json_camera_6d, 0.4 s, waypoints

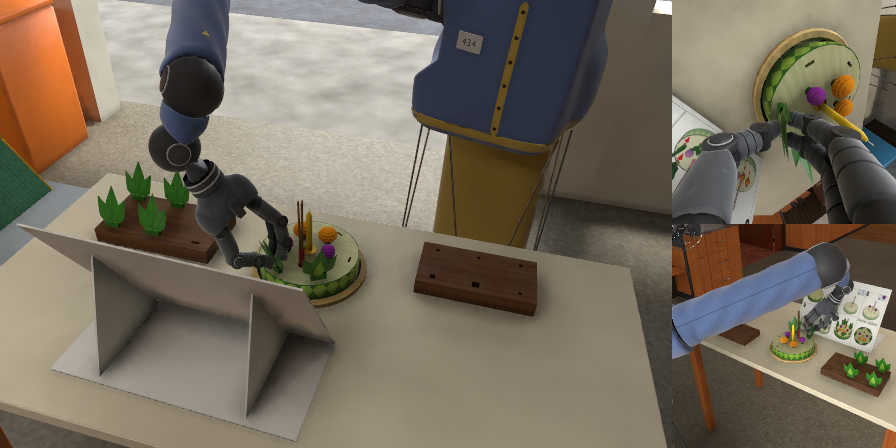R -118 54 1011, 48 65 59, 64 -72 27, 2, tips 0 -14 175, 15 11 178, -15 11 177. Base. Camera 1542, 2 -80 -60
{"arm": {"position": [-0.118, 0.054, 1.011], "rotation": [-0.594, -0.248, 0.765, 0.643, -0.719, 0.266], "gripper": 0.002, "thumb": [0.000, -0.014, 0.175], "index": [0.015, 0.011, 0.178], "middle": [-0.015, 0.011, 0.177]}, "base": [0.000, 0.000, 0.000]}

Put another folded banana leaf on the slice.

{"arm": {"position": [-0.118, 0.054, 1.011], "rotation": [-0.594, -0.250, 0.765, 0.643, -0.718, 0.265], "gripper": 0.009, "thumb": [0.000, -0.017, 0.176], "index": [0.015, 0.014, 0.178], "middle": [-0.015, 0.014, 0.178]}, "base": [0.000, 0.000, 0.000]}
